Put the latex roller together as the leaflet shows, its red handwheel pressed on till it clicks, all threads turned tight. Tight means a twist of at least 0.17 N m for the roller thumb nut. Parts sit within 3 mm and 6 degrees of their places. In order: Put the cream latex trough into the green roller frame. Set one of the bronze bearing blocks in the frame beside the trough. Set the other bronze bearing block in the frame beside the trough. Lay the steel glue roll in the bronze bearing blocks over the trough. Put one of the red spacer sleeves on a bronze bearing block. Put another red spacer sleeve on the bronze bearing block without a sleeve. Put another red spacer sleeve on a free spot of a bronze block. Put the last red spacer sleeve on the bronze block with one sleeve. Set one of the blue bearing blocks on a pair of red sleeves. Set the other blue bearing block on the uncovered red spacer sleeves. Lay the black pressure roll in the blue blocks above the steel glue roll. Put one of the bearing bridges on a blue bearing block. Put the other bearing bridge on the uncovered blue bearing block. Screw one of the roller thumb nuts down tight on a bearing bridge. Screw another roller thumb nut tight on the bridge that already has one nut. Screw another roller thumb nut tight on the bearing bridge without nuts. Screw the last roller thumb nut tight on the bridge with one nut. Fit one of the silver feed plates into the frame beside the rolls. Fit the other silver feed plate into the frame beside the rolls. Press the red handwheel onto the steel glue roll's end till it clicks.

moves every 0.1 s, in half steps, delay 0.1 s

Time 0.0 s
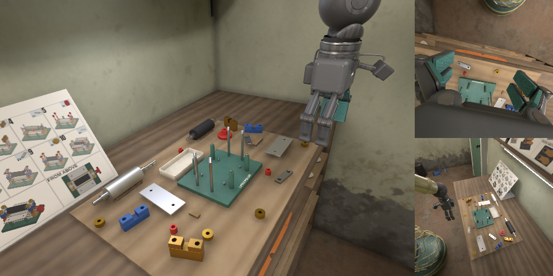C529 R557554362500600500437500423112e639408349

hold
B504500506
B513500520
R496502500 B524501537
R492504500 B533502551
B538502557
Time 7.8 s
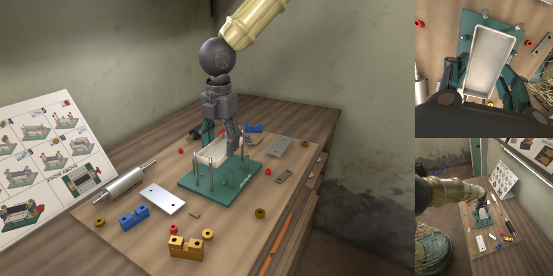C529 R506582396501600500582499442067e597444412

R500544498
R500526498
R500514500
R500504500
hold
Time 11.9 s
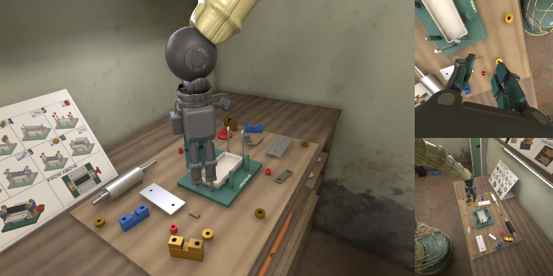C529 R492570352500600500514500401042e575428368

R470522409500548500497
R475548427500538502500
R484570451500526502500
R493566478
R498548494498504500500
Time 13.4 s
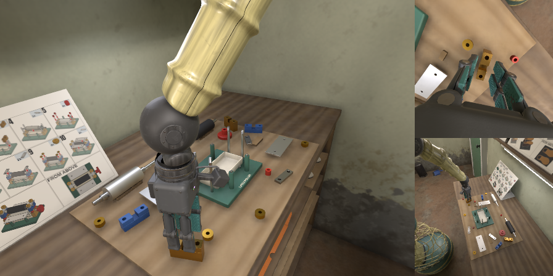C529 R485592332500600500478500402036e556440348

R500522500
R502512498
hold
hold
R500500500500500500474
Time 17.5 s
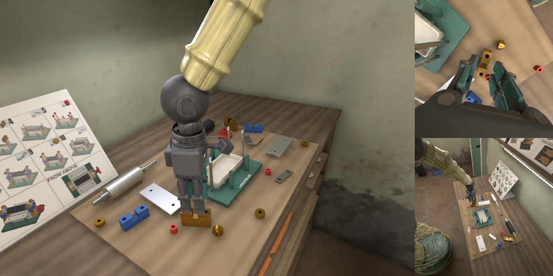C529 R489588353499600500485500401035e564437363

R498538498e480526503
R498532500
R500520500
R502512500
hold
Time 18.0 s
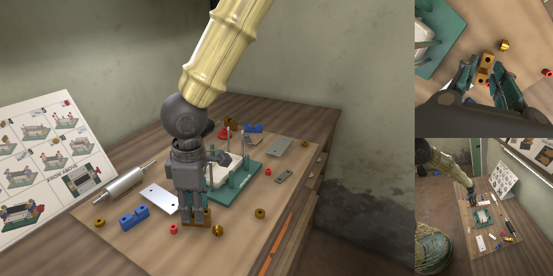C529 R489596353500600500484500401035e560442363

hold
R500500500500500500475
hold
hold
hold
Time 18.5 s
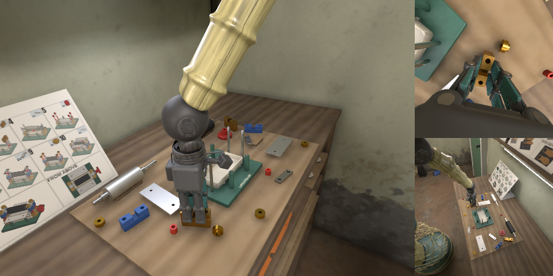C529 R489597353500600500484500401020e559442363

hold
hold
R500480498
R500456500
R502430510500506500500
R507414524500512500500
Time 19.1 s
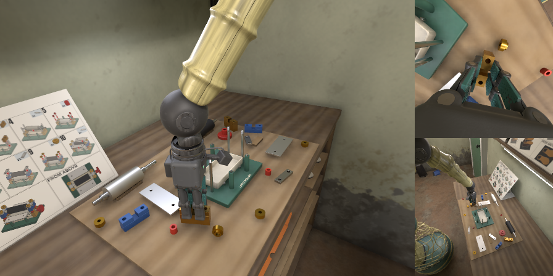C529 R489591353500600500484500401020e564437363

R510412542500520500500
R513418559500530500500
R515422567500534500500e553462522
R513424569500534500500
R513428567500534500500
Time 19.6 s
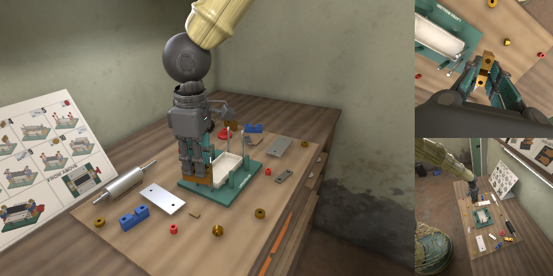C529 R491569367500600500460500408020e579425368

R513438561500530500500
R508472542500520500500
R503508522502512500500
R500522508
R500512500
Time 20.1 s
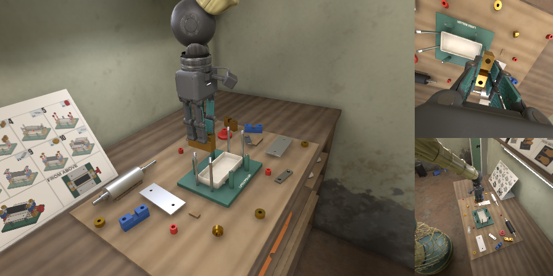C529 R494561379500600500443500418020e583422369

R502502498
hold
hold
hold
hold
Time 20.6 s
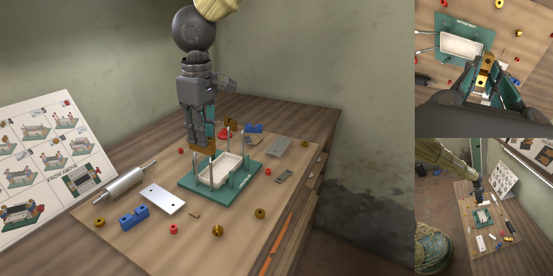C529 R494563379500600500442500418020e582423369

hold
R500496498
hold
hold
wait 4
R500506498
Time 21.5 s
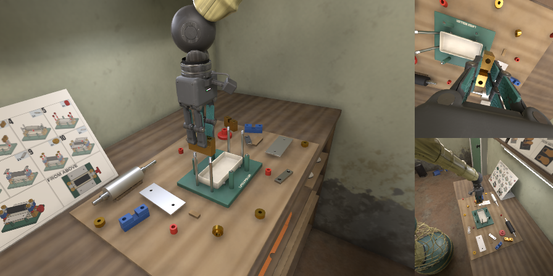C529 R494562379500600500442500418020e582423369

R500514500498500498500
R498516500
R498516500500500500500
R500526498
R502534498
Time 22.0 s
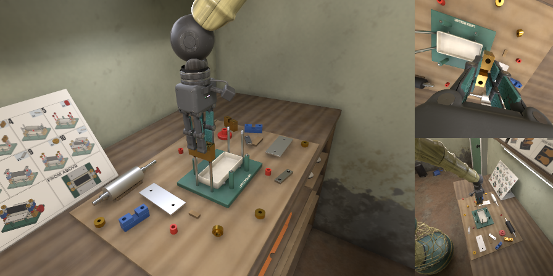C529 R493568379500600500442500418020e579426370

R500526500
hold
hold
hold
hold
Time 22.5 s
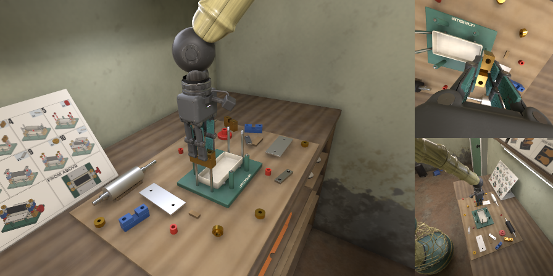C529 R494572379500600500442500418020e577427370

hold
hold
R500498500
hold
hold
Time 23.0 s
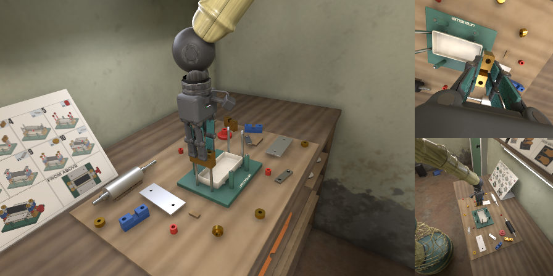C529 R493572379500600500442500418020e577427370

hold
hold
R500518498
R500544498
R500566500
R500570500
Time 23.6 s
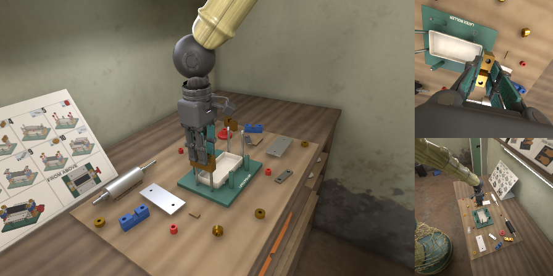C529 R493579379501600500442500418020e572432371

R500562498
R500546498e478528509
R500526498
R500512500
R500502498
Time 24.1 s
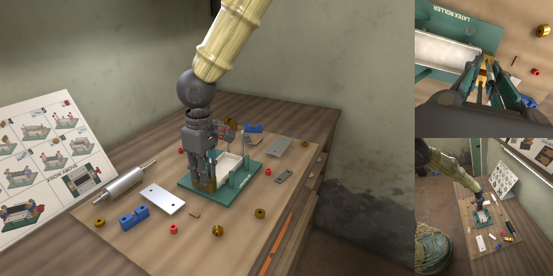C529 R493593379500600500442500418020e566439372

hold
hold
R500502498500500500510
R500502498500500500507
hold
hold
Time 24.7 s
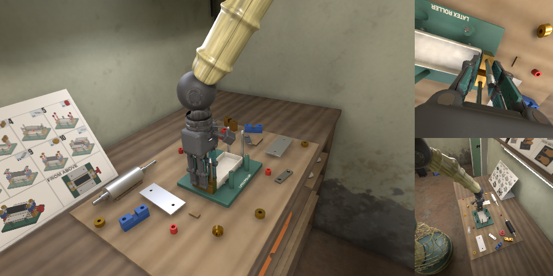C529 R493593379500600500442500418027e566439372

hold
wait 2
R500476500
R500450500
R502420500
R502402500
